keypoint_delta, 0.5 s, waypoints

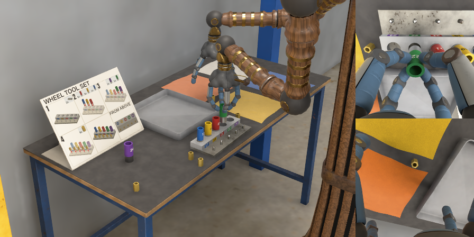R 170 1031 2362, 0 100 0, -88 0 -47, 195, tips 0 -110 179, 146 0 157, 0 109 179, -146 0 157. L 195 1044 2057, 1 100 -1, 14 -1 -99, 26, tips 0 24 178, 23 1 178, 1 -21 179, -23 1 178. Base. Camera 1166, 0 47 88, 100 0 0

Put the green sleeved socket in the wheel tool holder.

R500500500t500500500i500500500r500500500 L501516501496500514500500484t500482490i479500489m499528482r527501484 B500500500
